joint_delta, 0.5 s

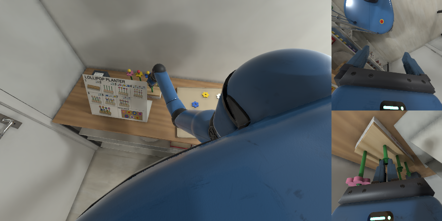R joints 14 26 75 10 -78 -25, 667 -319 127, 41 8 -91, -20 98 0, 11. L joints 0 -52 143 0 -92 0, 138 215 114, 0 0 -100, 0 100 0, 94. Torso joints 755. Base. Camera 85 -39 864, 41 -29 -87, -58 -82 0

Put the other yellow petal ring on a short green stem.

R500502502501495500519 L498501499500500502500
